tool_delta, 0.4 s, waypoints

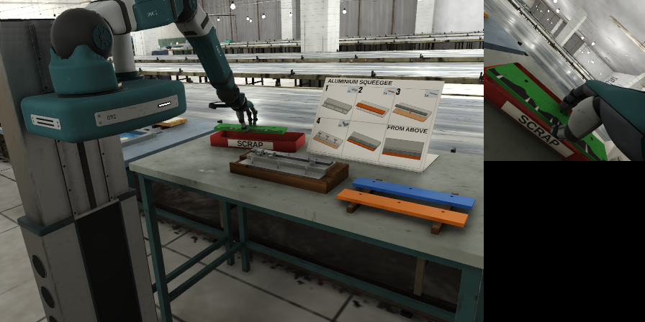R 4 358 1451, 14 95 27, 43 -30 85, 41, tips 15 20 124, 21 74 126, 4 77 126. Base. Camera 460, -2 33 94, 100 6 0

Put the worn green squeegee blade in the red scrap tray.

R501562531502500500485t502527492i499478494m500488497 B500500500
